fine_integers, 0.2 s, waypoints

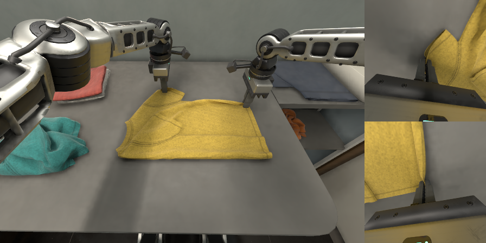R 517 -232 794, 1 0 -100, 100 -2 1, 3. L 602 70 794, 0 -1 -100, -100 1 0, 4. Base. Head 0 50. Camera 116 0 1174, 64 0 -77, 0 -100 0
51678,-23212,79443,22367,22016,65,340,60209,6989,79430,22064,-22350,104,402,0,0,0,-5,8787

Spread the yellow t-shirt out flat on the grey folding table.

51386,-23211,78943,22416,22048,-23,584,60113,6987,79030,22046,-22339,-69,553,-16,0,0,-8,8780
